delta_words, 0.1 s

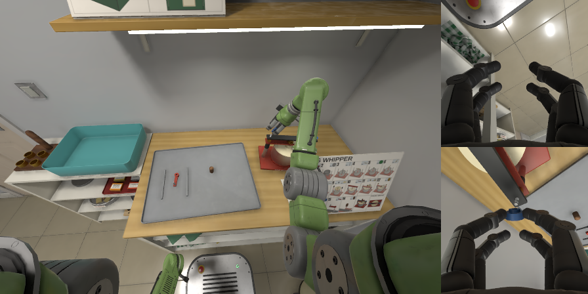R 253 504 541, -21 93 31, -59 14 -80, 21, tips 18 -18 146, 18 19 146, -18 15 145, -18 -15 145. L -262 1075 3, -23 97 -11, -45 -21 -87, 40, tips 18 28 147, 18 -28 147, -18 -28 147, -18 28 147. Base. Camera 1621, 0 77 64, 100 0 0

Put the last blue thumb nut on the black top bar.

R left 2 away 2 tipaway 6 cw 18 tipright 4 close 15t500503498i500495498m500500500r500502500 L right 0 tipaway 0 close 1i500500500m500500500r500501500
